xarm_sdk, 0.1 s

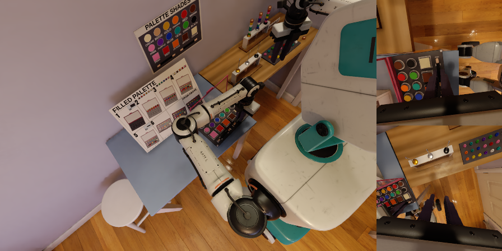R 400 -340 231, 0 0 -100, -41 -91 0, 30. L 349 -91 37, 0 0 -100, -99 -12 0, 9. Base. Camera 115 289 857, 41 -16 -90, -60 -79 -13
right.set_servo_cartesian([399.7, -339.9, 231.4, -179.8, 0.2, -24.5])
right.set_gripper_position(197)
left.set_servo_cartesian([349.4, -91.4, 36.7, 180.0, 0.0, -83.4])
left.set_gripper_position(60)
base.move(0.0, 0.0, 0.0)

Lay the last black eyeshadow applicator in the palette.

left.set_servo_cartesian([349.4, -91.4, 29.7, 179.9, 0.0, -83.4])
left.set_gripper_position(42)
